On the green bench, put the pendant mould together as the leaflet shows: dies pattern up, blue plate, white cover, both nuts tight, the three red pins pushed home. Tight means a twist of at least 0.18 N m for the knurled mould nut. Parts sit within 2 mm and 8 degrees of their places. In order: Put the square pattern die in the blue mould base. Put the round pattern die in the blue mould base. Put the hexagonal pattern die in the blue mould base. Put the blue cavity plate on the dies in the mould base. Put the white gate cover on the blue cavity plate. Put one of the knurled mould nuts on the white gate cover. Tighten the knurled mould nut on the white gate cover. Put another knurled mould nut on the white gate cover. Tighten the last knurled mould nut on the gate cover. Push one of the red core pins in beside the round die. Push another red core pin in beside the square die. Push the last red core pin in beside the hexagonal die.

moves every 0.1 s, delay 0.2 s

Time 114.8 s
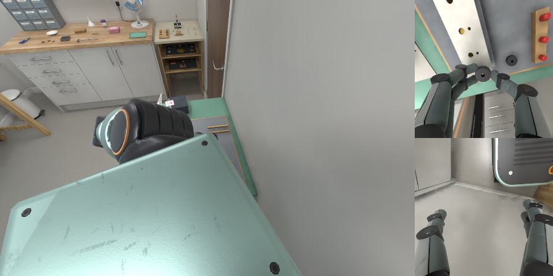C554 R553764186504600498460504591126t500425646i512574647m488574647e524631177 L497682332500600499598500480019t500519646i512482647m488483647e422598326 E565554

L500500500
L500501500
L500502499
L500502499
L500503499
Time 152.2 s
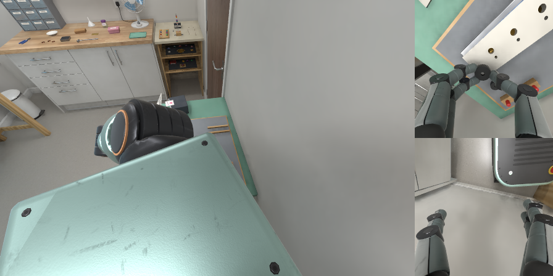C554 R552764186504600498460504591126t500425646i512574647m488574647e524631177 L497686332500600499560500580016t500517645i512481646m488487646e422602321 E565554

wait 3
Lt500487495i500514496m500506498
Lt500496499i500504499m500502500
Lt500501500i500499500m500499500
Lt500502500i500498500m500498500
Lt500503500i500497500m500496500
Lt500504500i500496500m500494500
Lt500507500i500494500m500489500
hold
Li500495500
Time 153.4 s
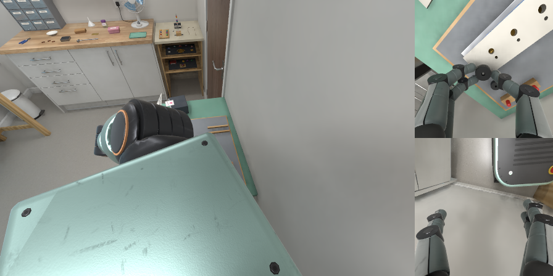C554 R553764186504600498460504591126t500425646i512574647m488574647e524631177 L497686332500600500560500580024t500521645i512478647m488483646e422602321 E565554

hold
hold
Li500499500
L501498500i500501500
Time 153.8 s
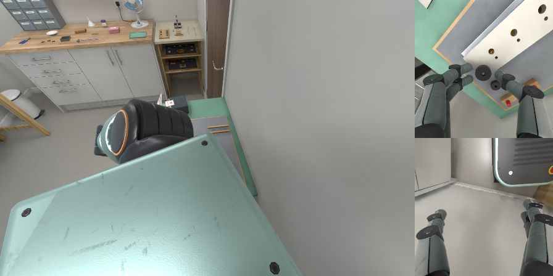C554 R553764186504600498460504591126t500425646i512574647m488574647e524631177 L497686332500600499560500580037t500527645i512472647m488474646e422602321 E565554

L502492502501501500500
L506486505501497500500i500502500
L520485511500482500500
L531488515500469501500
L528493512500474501500
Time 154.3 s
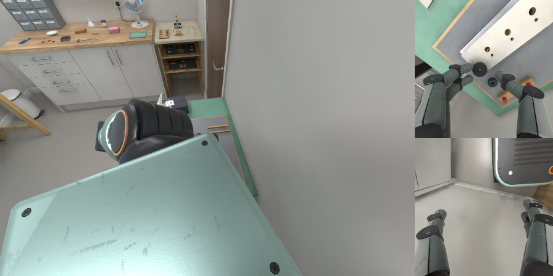C554 R553764186504600498460504591126t500425646i512574647m488574647e524631177 L499683333500600500557500582037t500527645i512473647m488474646e423601324 E565554

L517496506500487500500
L506498502500496500500
hold
hold
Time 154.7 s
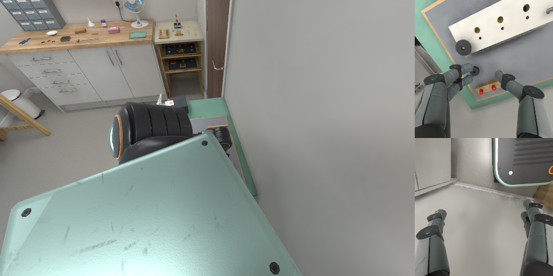C554 R552764186504600498460504591126t500425646i512574647m488574647e523631177 L508680338500600500530500595037t500527645i512474647m488474646e430608324 E565554

hold
hold
hold
B497496504
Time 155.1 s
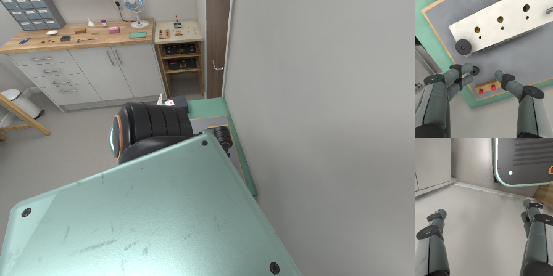C554 R553764186504600498460504591126t500425646i512574647m488574647e524631177 L508680338500600500530500595037t500527645i512474647m488474646e432609324 E565554

B490485515
B483471528
B479463535
B479465533
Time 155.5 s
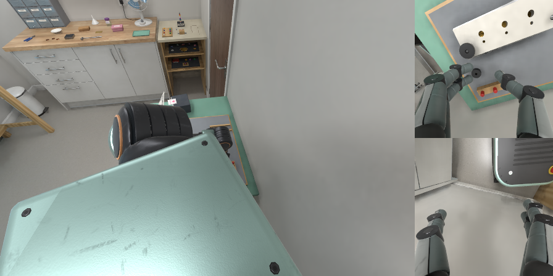C554 R552763184504600497459504591126t500425646i512574647m488574647e523631175 L508681337499600499530501595037t500527645i512474647m488474646e432608323 E565554

B485476523
hold
hold
hold
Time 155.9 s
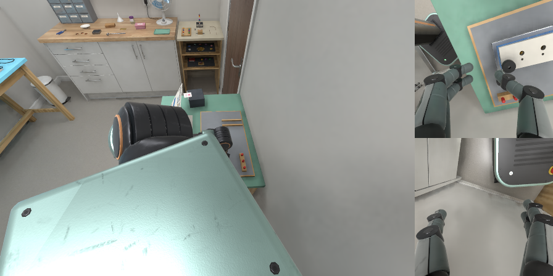C553 R553764188505600499460503591126t500425646i512574647m488574647e525631182 L509679340500600501530499595037t500527645i512474647m488474646e433609329 E565554

hold
hold
hold
hold
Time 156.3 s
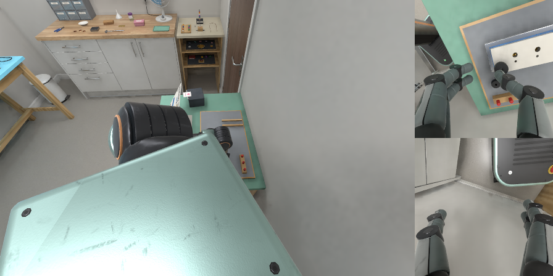C554 R552763184504600497460504591126t500425646i512574647m488574647e523631174 L508681337499600499530501595037t500527645i512474647m488474646e431608321 E565554

hold
hold
hold
L507500503500499500500
